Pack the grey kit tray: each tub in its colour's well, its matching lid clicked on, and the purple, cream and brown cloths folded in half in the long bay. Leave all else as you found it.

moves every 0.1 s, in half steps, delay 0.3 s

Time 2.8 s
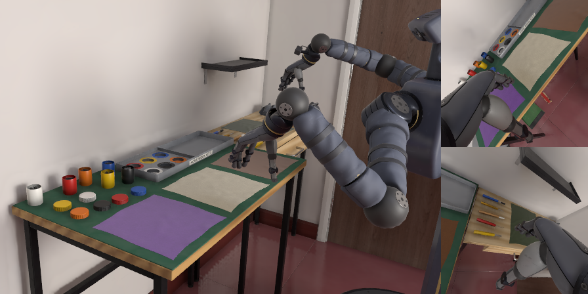C518 R574576674500600500438500578096t515488623i521606624m504606625r487607622l472604602e666547676 L526598502500600500562500421096t515512623i521394624m504394625r487393622l472396602e595602463

hold
E510499
E534495
E567490
E598485
E617482
E618482
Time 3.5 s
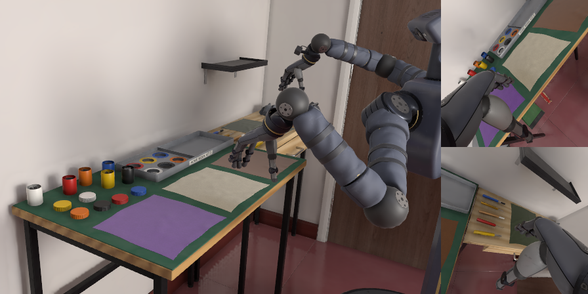C518 R574576674500600500438500578096t515488623i521606624m504606625r487607622l472604602e666547676 L526598502500600500562500421096t515512623i521394624m504394625r487393622l472396602e595602463

E602485
E571489
hold
hold
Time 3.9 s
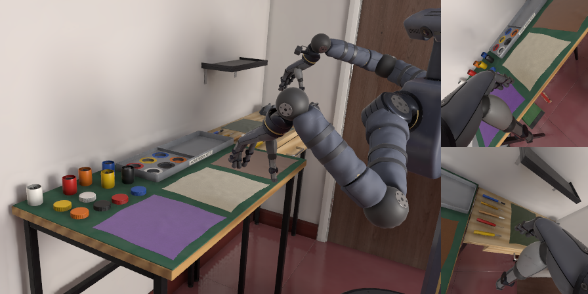C518 R574576674500600500438500578096t515488623i521606624m504606625r487607622l472604602e666547676 L526598502500600500562500421096t515512623i521394624m504394625r487393622l472396602e595602463

hold
hold
hold
hold
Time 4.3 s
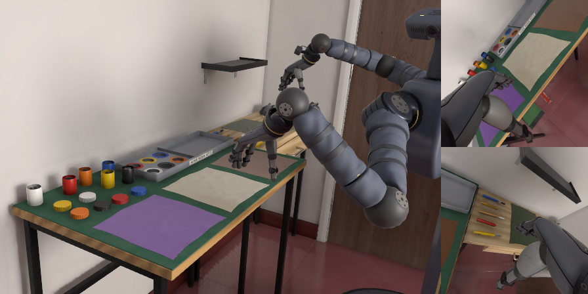C518 R574576674500600500438500578096t515488623i521606624m504606625r487607622l472604602e666547676 L526598502500600500562500421096t515512623i521394624m504394625r487393622l472396602e595602463

hold
R500494500 L500494500
R500482500e500482500 L500482500e500482500
R500466500e500466500 L500466500e502466501
R503454499e500454500 L502454501e500454500
R503448499e499452497 L503446499e496452499
R500450500e499454497 L500450500e496454499
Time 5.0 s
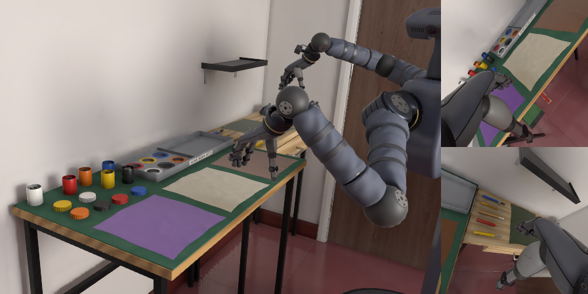C518 R574574674500600500438500578096t515488623i521606624m504606625r487607622l472604602e666545675 L526596502500600500562500421096t515512623i521394624m504394625r487393622l472396602e594600463

R498456499e498458499 L500458500e500458500
R500458500e500458500 L500460500e500458500
R502460501e500460500 L500460500e500460500
R502468501e502466501 L500468500e504464501
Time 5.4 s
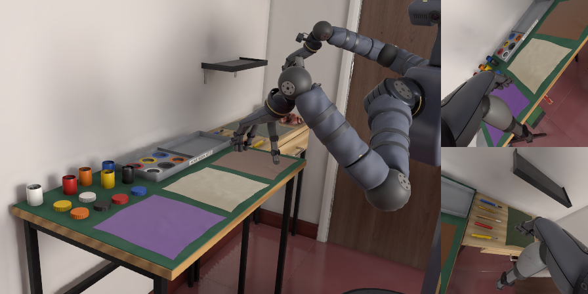C518 R574563674500600500438500578096t515488623i521606624m504606625r487607622l472604602e666535675 L526585502500600500562500421096t515512623i521394624m504394625r487393622l472396602e594590463

R500484500e501478503 L500484500e507476500
hold
hold
hold
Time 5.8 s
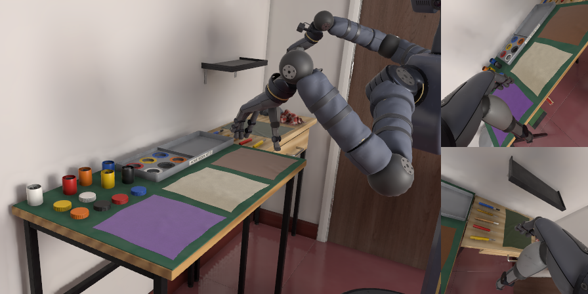C518 R574555674500600500438500578096t515488623i521606624m504606625r487607622l472604602e666527675 L526577502500600500562500421096t515512623i521394624m504394625r487393622l472396602e594582463

hold
hold
B500500503
B500500510
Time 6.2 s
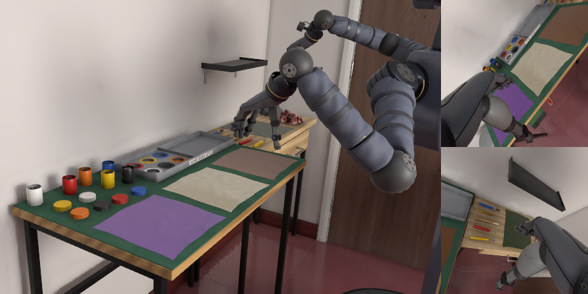C518 R574555674500600500438500578096t515488623i521606624m504606625r487607622l472604602e666526676 L526577502500600500562500421096t515512623i521394624m504394625r487393622l472396602e595581463

B500500518
B500500526
R498500499 L502500497 B500500534
R498500499 B500500542
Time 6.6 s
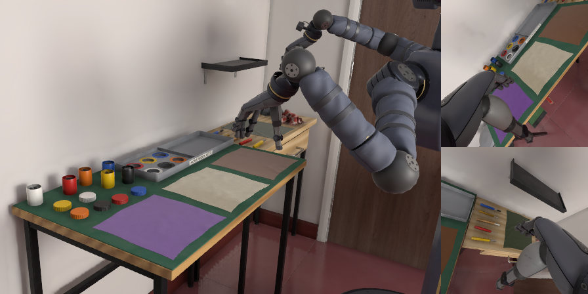C518 R572555673500600500436500577096t515488623i521606624m504606625r487607622l472604602e665526675 L527577500500600499563500423096t515512623i521394624m504394625r487393622l472396602e596580462

B500500549
B500500555
B500500560
R500498497 L501498499 B500500565
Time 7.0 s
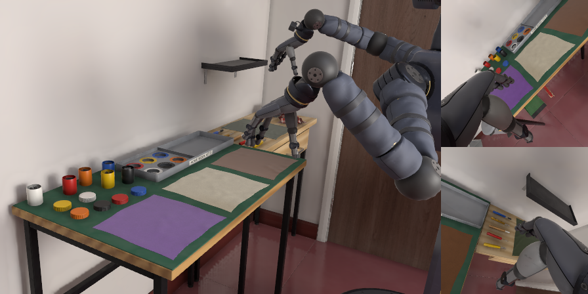C518 R560555661500600500428500570096t515488623i521606624m504606625r487607622l472604602e653526674 L535577484500600499571500430096t515512623i521394624m504394625r487393622l472396602e606581456

B500500570
L502500499 B500500575
B500500578
B500500580
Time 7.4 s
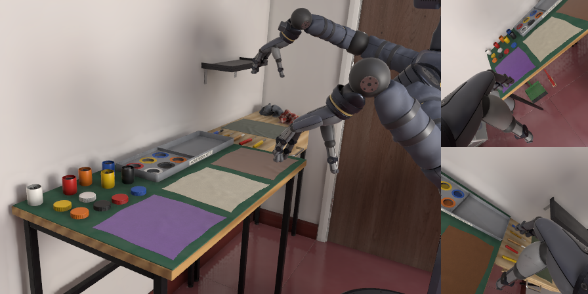C518 R542555638500600500417500555096t515488623i521606624m504606625r487607622l472604602e632526669 L551577459500600499583500445096t515512623i521394624m504394625r487393622l472396602e625581445

R500500500 B500500582
B500500583
B500500583
B500500582
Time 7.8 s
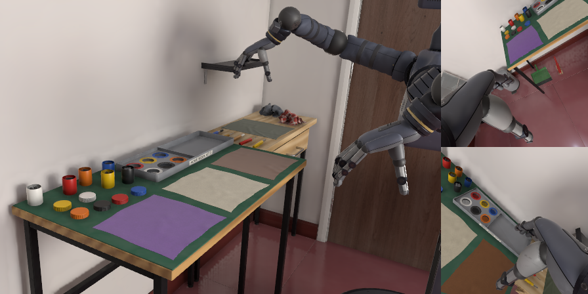C518 R526555605500600500406500534096t515488623i521606624m504606625r487607622l472604602e606526656 L577577433500600500594500466096t515512623i521394624m504394625r487393622l472396602e652581438

B500500580
B500500578
B500500575
B500500571
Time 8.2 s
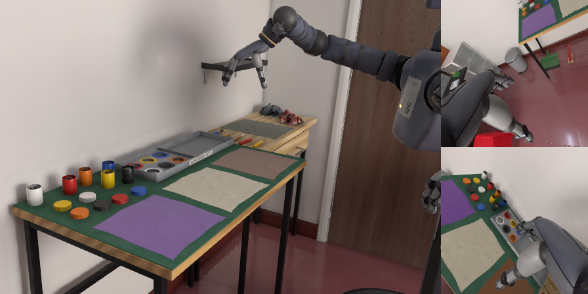C518 R518555567500600500400500509096t515488623i521606624m504606625r487607622l472604602e583526637 L610577414500600500600500490096t515512623i521394624m504394625r487393622l472396602e682581437

B500500566
B500500561
B500500555
B500500549
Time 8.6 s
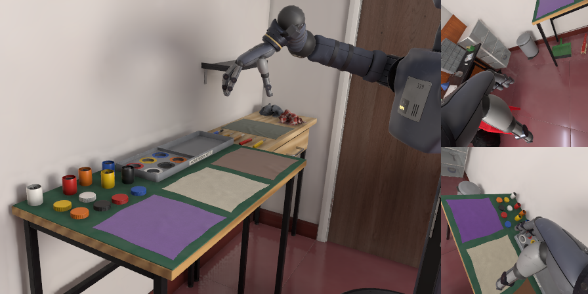C518 R520555529500600500401500485096t515488623i521606624m504606625r487607622l472604602e564526610 L647577403500600500599500515096t515512623i521394624m504394625r487393622l472396602e714581444

R499500504 L498498500 B500500542
B500500534
B500500526
L498500501 B500500519
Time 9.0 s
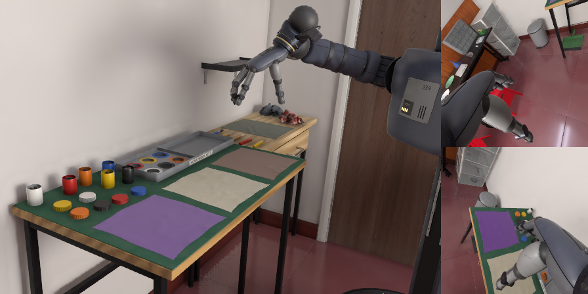C518 R526555509500600500404500471096t515488623i521606624m504606625r487607622l472604602e559526597 L668577402500600500596500529096t515512623i521394624m504394625r487393622l472396602e727581451

B500500511
R499500504 L498500501 B502500504
B508500500
R497500501 B517500499
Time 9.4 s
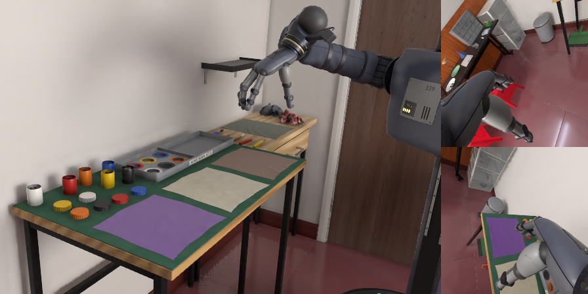C518 R529555499500600500407500464096t515488623i521606624m504606625r487607622l472604602e556526587 L680577402500600500593500536096t515512623i521394624m504394625r487393622l472396602e736581456

B528500499
B539500500
B547500500
B554500500
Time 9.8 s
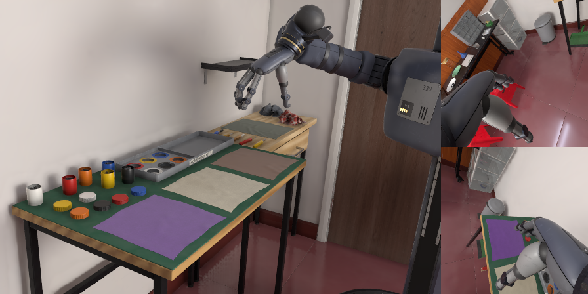C518 R525554497500600500407500464096t515488623i521606624m504606625r487607622l472604602e552526585 L676577400500600499593500536096t515512623i521394624m504394625r487393622l472396602e734581455

B560500500
B564500500
B567500500
B568500500
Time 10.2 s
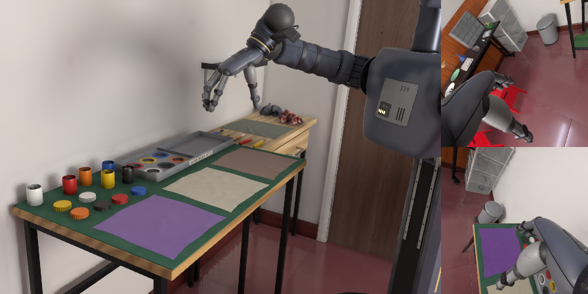C518 R505554489500600500407500464096t515488623i521606624m504606625r487607622l472604602e534526578 L655577392500600499593500536096t515512623i521394624m504394625r487393622l472396602e715581448

B566500501
B563500501
B559500500
B553500500
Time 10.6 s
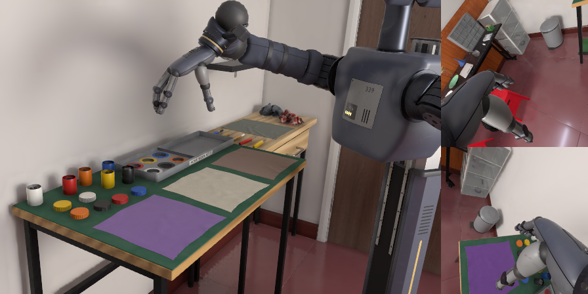C518 R477555478500600500407500464096t515488623i521606624m504606625r487607622l472604602e507526568 L628577382500600500593500536096t515512623i521394624m504394625r487393622l472396602e688581437

B545500500
B537500500
B527500500
B516500500
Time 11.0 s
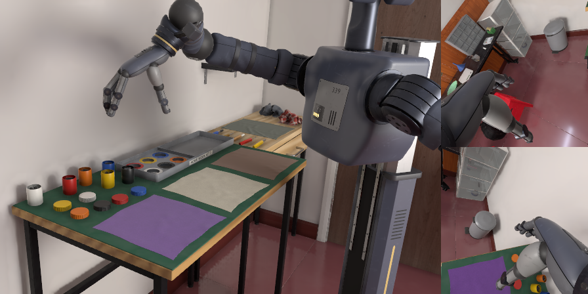C518 R454555469500600500407500464096t515488623i521606624m504606625r487607622l472604602e483526558 L605577373501600500593500536096t515512623i521394624m504394625r487393622l472396602e664581428

hold
B501500494
B500500484
B500500473
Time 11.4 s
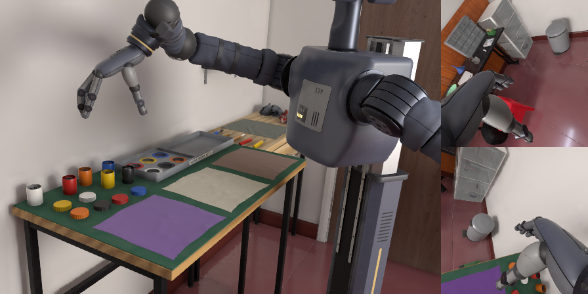C518 R444555465500600500407500464096t515488623i521606624m504606625r487607622l472604602e471526554 L595577369501600500593499536096t515512623i521394624m504394625r487393622l472396602e653580423

R493504502 L494498500 B499500463
L496498501 B500500453
R501498504 L500498502 B500500445
B500500438
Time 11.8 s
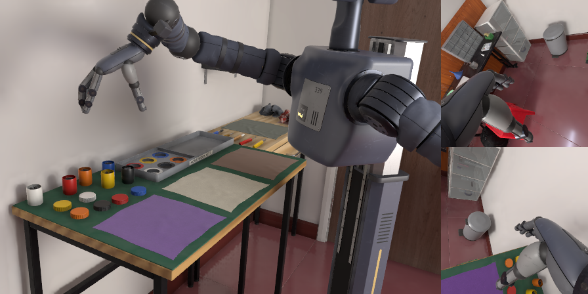C518 R442555474500600500405500469096t515488623i521606624m504606625r487607622l472604602e472526558 L587577369500600500595500531096t515512623i521394624m504394625r487393622l472396602e648581420

R500500502 L498500502 B500500432
B500500426
B500500423
B500500421
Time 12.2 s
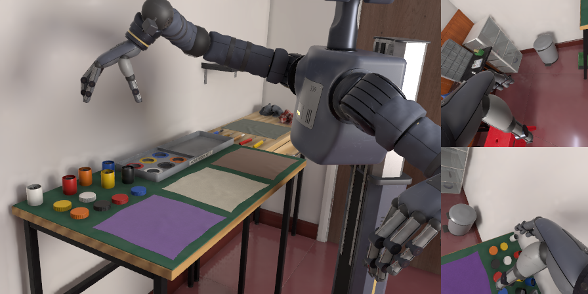C518 R435554504500600500401500489096t515488623i521606624m504606625r487607622l472604602e482526582 L556577372500600500599500511096t515512623i521394624m504394625r487393622l472396602e625580409

B500500421
R500500502 L500500500 B500500421
B500500423
B500500427
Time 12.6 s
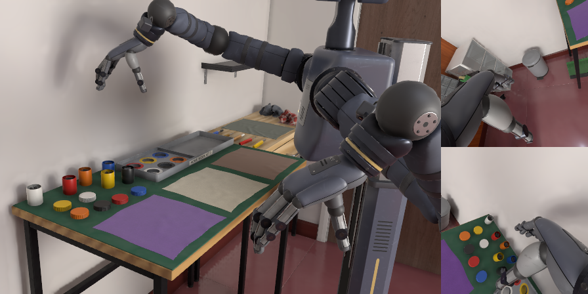C518 R435555540500600500401500512096t515488623i521606624m504606625r487607622l472604602e499526605 L521577384500600499599500487096t515512623i521394624m504394625r487393622l472396602e597580404

R502498499 B500500432
B500500439
B500500447
R501500497 L502500499 B500500455
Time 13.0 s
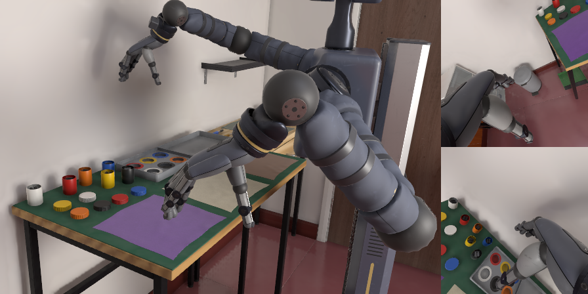C518 R442555574500600500406500534096t515488623i521606624m504606625r487607622l472604602e520526623 L491577402500600499594500466096t515512623i521394624m504394625r487393622l472396602e570580404

B500500464
R499500498 L502500499 B500500474
B500500485
R498500497 L502500496
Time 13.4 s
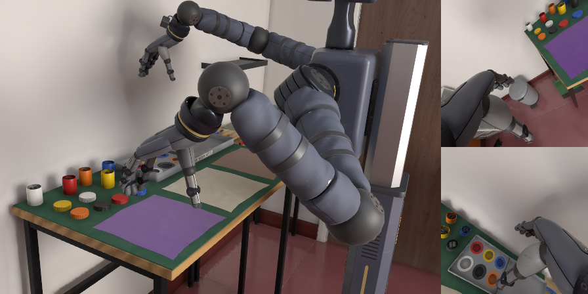C518 R450555592500600500411500546096t515488623i521606624m504606625r487607622l472604602e532526630 L476577415500600499589500454096t515512623i521394624m504394625r487393622l472396602e556580407

hold
hold
hold
hold
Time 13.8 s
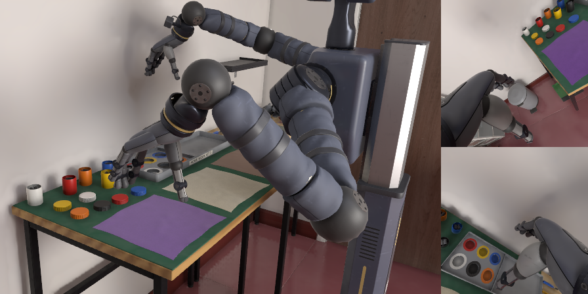C518 R453555597500600500413500550096t515488623i521606624m504606625r487607622l472604602e537526632 L472577419500600499587500450096t515512623i521394624m504394625r487393622l472396602e550581409

E496501
E481504
E455509
E423514
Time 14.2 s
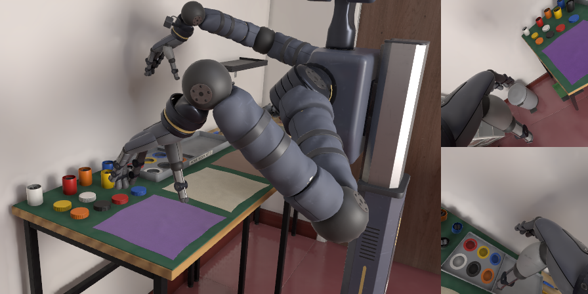C518 R453555597500600500413500549096t515488623i521606624m504606625r487607622l472604602e537526632 L473577419500600499587500450096t515512623i521394624m504394625r487393622l472396602e551581409

E392519
E368524
E352527
E346528
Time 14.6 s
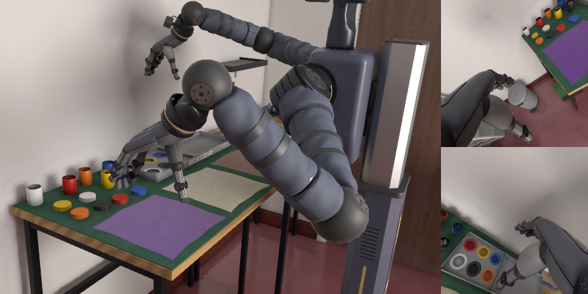C518 R452555597500600500413500549096t515488623i521606624m504606625r487607622l472604602e537526632 L473577419500600499587500450096t515512623i521394624m504394625r487393622l472396602e551581409

E349528
E363525
E386521
E416515
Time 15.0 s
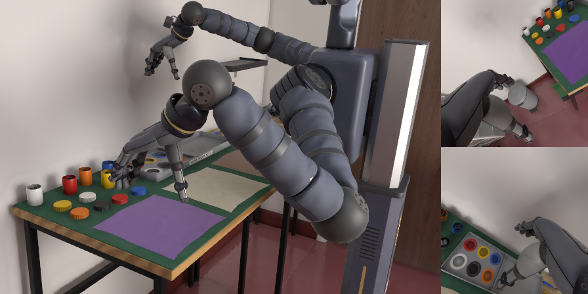C518 R452555597500600500413500549096t515488623i521606624m504606625r487607622l472604602e537526632 L473577419500600499587500450096t515512623i521394624m504394625r487393622l472396602e551581409

E450509
hold
hold
hold
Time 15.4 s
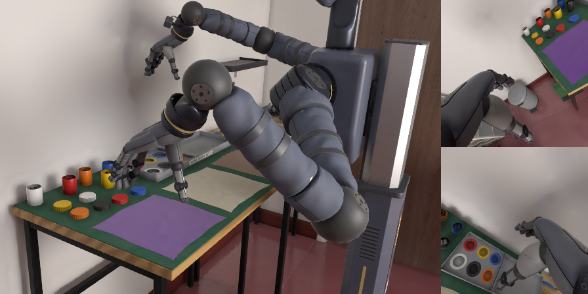C518 R452555597500600500413500549096t515488623i521606624m504606625r487607622l472604602e537526632 L473577419500600499587500450096t515512623i521394624m504394625r487393622l472396602e551581409

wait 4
Lr500502500
Li501500500m501500500r500520501l501508504
Li502500500r501551487l503537506
Li502500500m502500500r502561457l507560486
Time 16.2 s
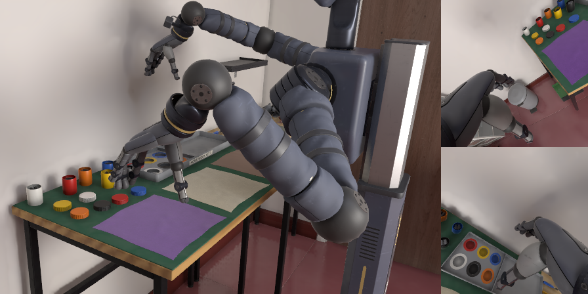C518 R452555597500600500413500549096t515488623i521606624m504606625r487607622l472604602e537526632 L473577419500600499587500450096t515512623i521394624m504394625r487393622l472396602e551581409

Lr502539448l506551460
Lr502513465l506523456
Lr501501486l501504476
Lr500500495l500500492
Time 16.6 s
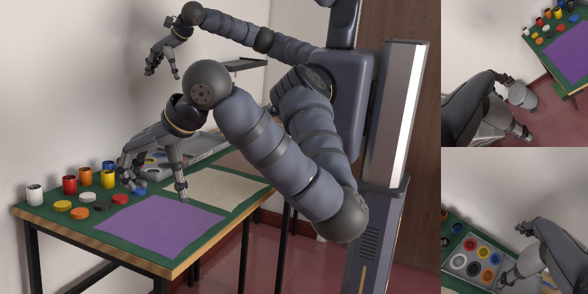C518 R452555597500600500413500549096t515488623i521606624m504606625r487607622l472604602e537526632 L473577419500600499587500450096t515512623i523395624m506394625r489456592l475451598e551581409

hold
L499502503l500500498
L496506506502500499500l500500498
L491512510503498497500e491508504
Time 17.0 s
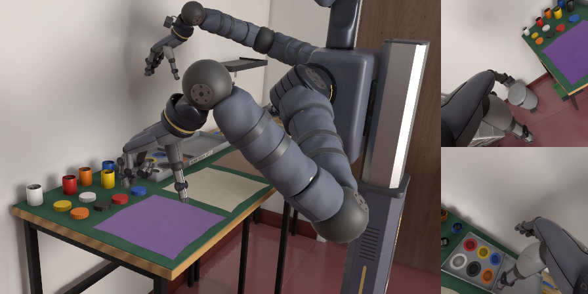C518 R452555597500600500413500549096t515488623i521606624m504606625r487607622l472604602e537526632 L473577419500600499587500450096t515512623i523394624m506394625r490460567l479461563e551581409

L487518516505498496500l500500498e485514506
L484526524504498494500e483518507
L479530533506498493500e480520509
L475534539506498493500e474522511
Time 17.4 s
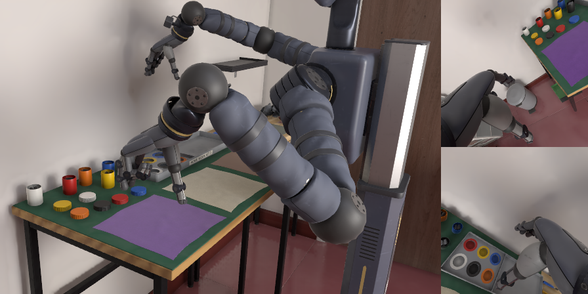C518 R453554597500600500413500549096t515488623i521606624m504606625r487607622l472604602e537526632 L471579421501600501587499451096t515512623i523394624m506394625r490460566l479461561e550581409

L472538547508498492500e471526514
L469540554507498491500e466528517
L465540562507500491500e462526518
L465538571507500491500e459528521
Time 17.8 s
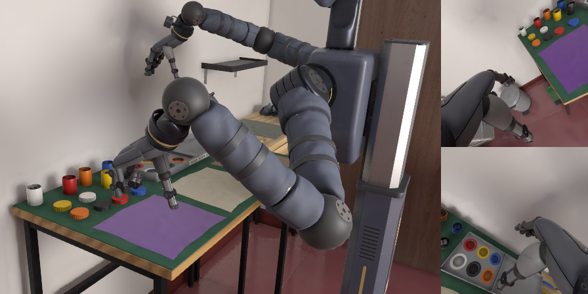C518 R453555597500600500413500549096t515488623i521606624m504606625r487607622l472604602e537526632 L466587430508600506588496452096t515512623i523394624m506394625r490460566l478461560e544587412

L466536579505498491500e456528525
L467534586504500494500e453528526
L466530590504502494500e449526528
L468526594502502495500e446522531
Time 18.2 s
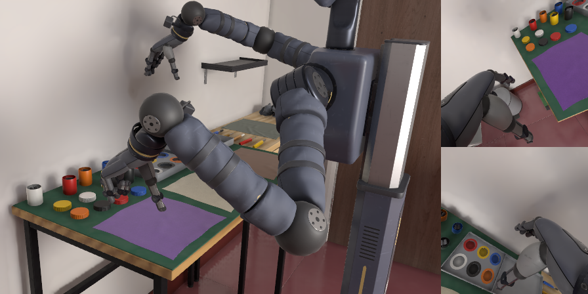C518 R452555596500600500413500549096t515488623i521606624m504606625r487607622l472604602e537526632 L459595443514598511588492453096t515512623i523394624m506394625r490460566l478461560e537591415

L469520597500500496500e446516531
L473516602499500498500e444514532
L477510601498502501500e445512534
L481506599e445508534
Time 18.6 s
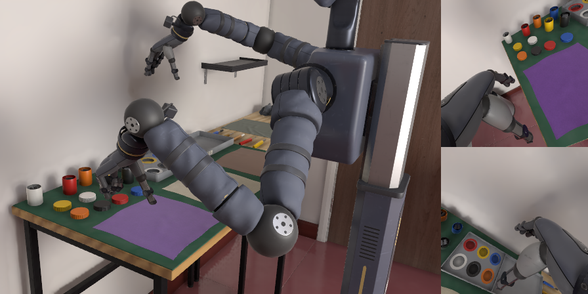C518 R452555597500600500413500549096t515488623i521606624m504606625r487607622l472604602e537526632 L452601463520597512587488452096t515512623i523394624m506394625r490460566l478461560e525596421

L485502598497502503500e447502533
L489498593496502506500e449498532
L491496588497502508500
L495494582497502508500
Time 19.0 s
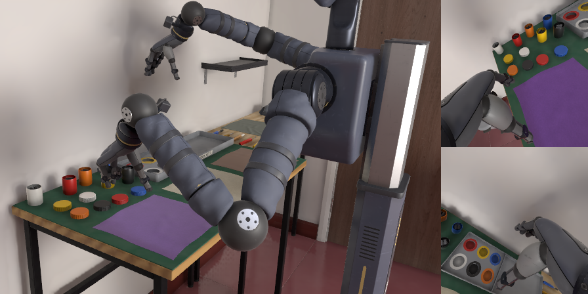C518 R452555597500600500413500549096t515488623i521606624m504606625r487607622l472604602e537526632 L447603487520598509586487451096t515512623i523394624m506394625r490460566l478461560e510598430

L497492575495500509500e454488526
L498492568496500510500e457484522
L502492562498502510500e463486520
L504492555498502510500e467486520
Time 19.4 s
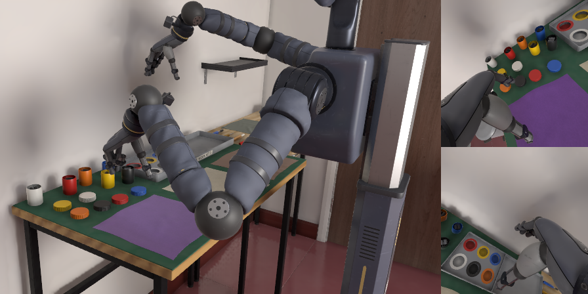C518 R452555597500600500413500549096t515488623i521606624m504606625r487607622l472604602e537526632 L445602503515599506586490450096t515512623i523394624m506394625r490460566l478461560e501597435

L502492547498500510500e472484516
L504492540498500510500e476484515
L505494533498500510500e479486511
L503496527499500507500e482488510
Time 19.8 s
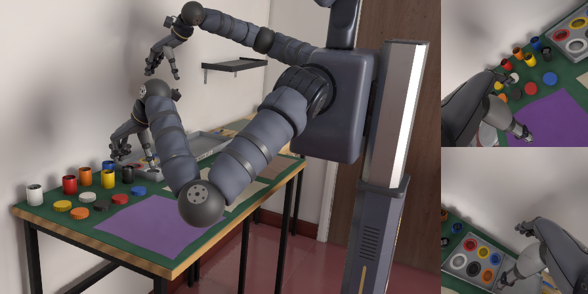C518 R452555597500600500413500549096t515488623i521606624m504606625r487607622l472604602e537526632 L445601516508600502586494450096t515512623i523394624m506394625r490460566l478461560e492594440

L502496521500500504500e486490508
L502496516500500504500e490492506
L502498510e493494503
hold
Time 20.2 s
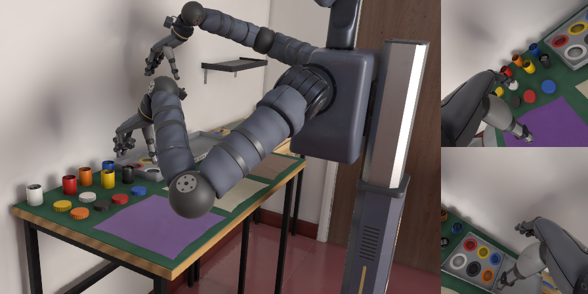C518 R452555597500600500413500549096t515488623i521606624m504606625r487607622l472604602e537526632 L446600523502600500587498450096t515512623i523394624m506394625r490460566l478461560e487590443

L501500502
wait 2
R509506507500498500500 L498500505t500498501i500504501m500502500
R520512516501496502500 L496502512t500490501i500514501m500511500
R531520526502496504500 L493502520t500489501i500514501m500512500
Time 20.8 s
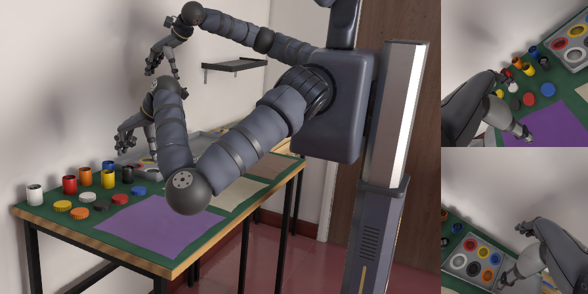C518 R452555597500600500413500549096t515488623i521606624m504606625r487607622l472604602e537526632 L446599525500600500587500450096t515512623i523394624m506394625r490460566l478461560e486589444

R540524533502494504500 L491504525t500487500i501511500m500512500
R550532542502492504500 L487506531t500488500i501509500m500512500
R557538548502490504500 L485506537t500494500i500504500m500510500
R563540552500490506500 L486508538t500494500i500504500m500505500
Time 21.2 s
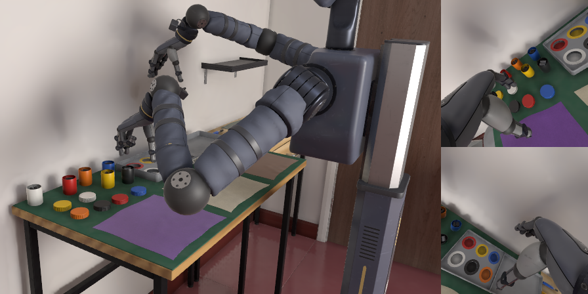C518 R456557600499600501412499548096t515488623i521606624m504606625r487607622l472604602e541528637 L445600527501600500587500450083t515503624i523408626m506403625r490460566l478461560e485590446

R563540552500490506500 L486508538t500495500i500501500m500501500
R563540552502488506500 L486506538t500487500i500505500m500504500r500499498l500499498
R562540550502488506500 L486506538t500497500i500501500m500502500r500500499l500499500
R562538550502490504500 L484506539t500503500m500501500r500500501
